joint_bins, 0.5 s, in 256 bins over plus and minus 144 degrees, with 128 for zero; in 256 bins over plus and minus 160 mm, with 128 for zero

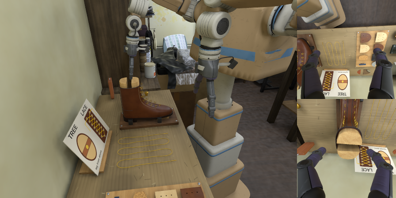R joints 119 19 -124 100 -63 14 96, 440 -214 312, 15 -5 -99, 32 95 0, 100, tips 0 -59 146, 0 58 147. L joints 111 31 -98 120 -84 17 69, 332 210 335, 0 -1 -100, 35 94 -1, 126, tips 0 75 146, 0 -74 147. Torso joints 667. Base. Camera 689 585 642, -34 -79 -51, -91 42 -5

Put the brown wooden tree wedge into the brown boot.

135 142 122 124 125 131 108 203 128 128 128 128 128 128 128 128 128 128 128 128 128 255 128 128 128 128 128 128 128 128 128 128
